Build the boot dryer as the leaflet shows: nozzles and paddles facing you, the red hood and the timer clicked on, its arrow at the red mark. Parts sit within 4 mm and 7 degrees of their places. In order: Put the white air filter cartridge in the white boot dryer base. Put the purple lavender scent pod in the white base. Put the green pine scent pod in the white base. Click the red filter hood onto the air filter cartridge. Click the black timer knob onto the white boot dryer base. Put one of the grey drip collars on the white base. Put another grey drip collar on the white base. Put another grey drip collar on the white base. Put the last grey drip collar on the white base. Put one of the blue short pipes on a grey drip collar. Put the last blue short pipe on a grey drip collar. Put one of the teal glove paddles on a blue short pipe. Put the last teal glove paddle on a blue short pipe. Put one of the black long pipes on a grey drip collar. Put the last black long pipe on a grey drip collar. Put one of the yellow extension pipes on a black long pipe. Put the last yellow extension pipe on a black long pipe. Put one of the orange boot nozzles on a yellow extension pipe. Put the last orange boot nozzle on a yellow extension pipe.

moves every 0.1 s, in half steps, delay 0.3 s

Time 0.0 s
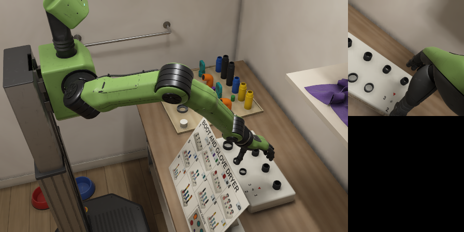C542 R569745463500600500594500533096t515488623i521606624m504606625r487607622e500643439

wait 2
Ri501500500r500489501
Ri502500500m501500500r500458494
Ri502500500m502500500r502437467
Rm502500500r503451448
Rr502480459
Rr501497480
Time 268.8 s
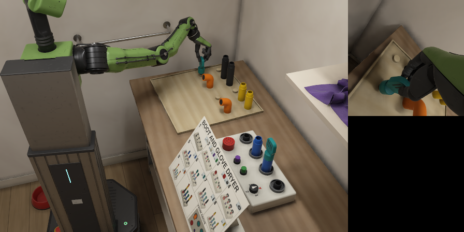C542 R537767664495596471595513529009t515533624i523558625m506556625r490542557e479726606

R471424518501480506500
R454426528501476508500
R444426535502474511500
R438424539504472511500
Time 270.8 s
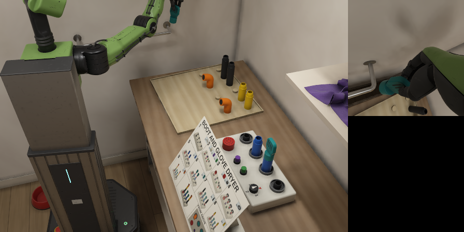C542 R501704687500598480551517584009t515533624i523558625m506556625r490543556e465698625

R502500497 B500500469
B500500462
B500500455
R501498498 B500500449
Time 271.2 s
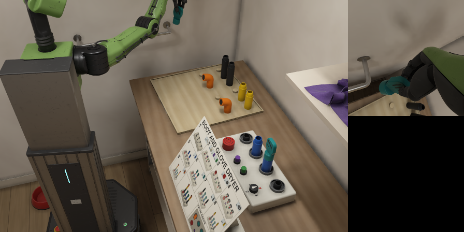C542 R507704682500598480554517582009t515533624i523558625m506556625r490543556e469698621

B500500443
B500500437
R501500498 B500500433
B500500429
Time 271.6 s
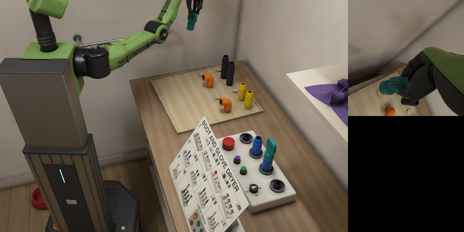C542 R526704664497598480565517574009t515533624i523558625m506556625r490543556e480698609

B500500425
B500500422
R498498498 B500500419
B500500418
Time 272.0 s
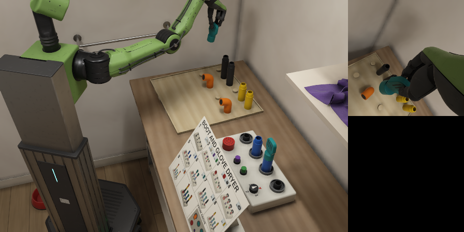C542 R550704631493598481579517559009t515533624i523558625m506556625r490543556e494698586

B500500417
B500500418
B500500418
B500500420
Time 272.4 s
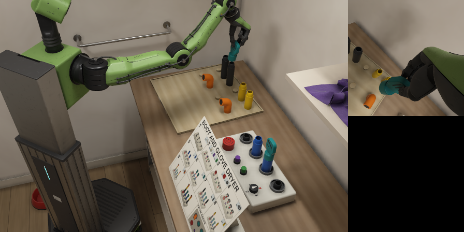C542 R569704586489598483591517538009t515533624i523558625m506556625r490543556e504698557

B500500422
B500500426
B500500429
B500500434
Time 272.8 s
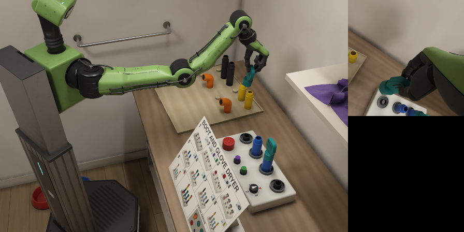C542 R577704537485598487597517515009t515533624i523558625m506556625r490543556e506698525

R499500503 B500500439
B500500445
B500500450
B500500457
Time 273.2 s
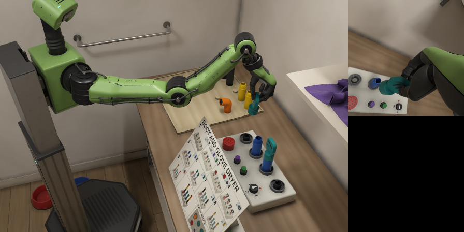C542 R573704494482598491598517493009t515533624i523558625m506556625r490543556e502697498

R499500503 B500500464
B500500472
B500500479
R500500503 B500500487
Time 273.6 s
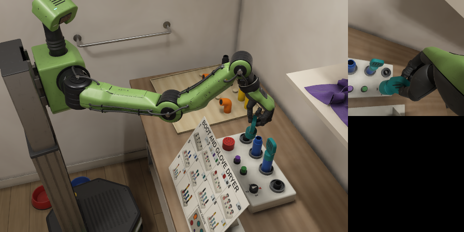C542 R565704465481598493596517478009t515533624i523558625m506556625r490543556e495698479

R501500504 B500500494
hold
hold
Rt501524490m500489495
